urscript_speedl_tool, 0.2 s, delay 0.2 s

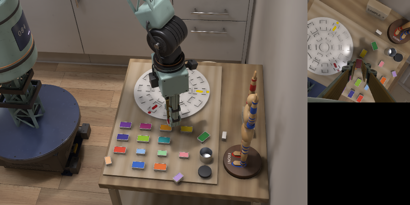R -4 1050 861, 2 100 -2, 25 -2 -97, 23. Camera 1129, -5 75 66, 100 6 0

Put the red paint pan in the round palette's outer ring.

speedl(in_tool([-0.006, -0.185, 0.009, -0.03, 0.01, -1.04]), a=5)
rq_move(230)
